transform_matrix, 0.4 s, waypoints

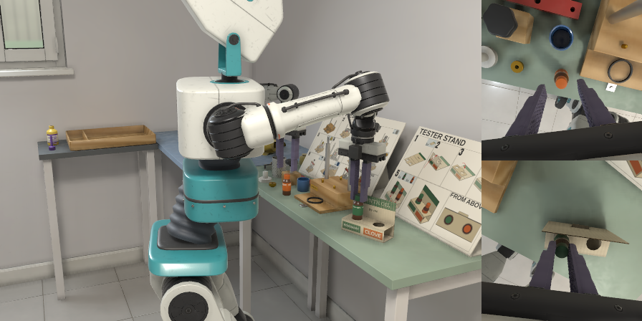R 453 45 107, 0 0 -100, 61 -80 0, 21. L 315 395 109, 1 0 -100, 61 -79 0, 53. Base. Camera -65 -1297 587, 12 96 -26, 99 -13 0
right matrix: 0.796 0.605 -0.003 0.453 0.605 -0.796 0.002 0.045 -0.002 -0.003 -1.000 0.107; gripper: 0.021
left matrix: 0.795 0.607 0.006 0.315 0.607 -0.795 0.002 0.395 0.006 0.002 -1.000 0.109; gripper: 0.053
base: 0.000 0.000 0.000

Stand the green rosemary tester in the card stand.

right matrix: 0.796 0.605 -0.004 0.453 0.605 -0.796 0.005 0.044 0.000 -0.006 -1.000 0.102; gripper: 0.000
left matrix: 0.795 0.607 0.006 0.315 0.607 -0.795 0.002 0.395 0.006 0.002 -1.000 0.105
base: 0.000 0.000 0.001
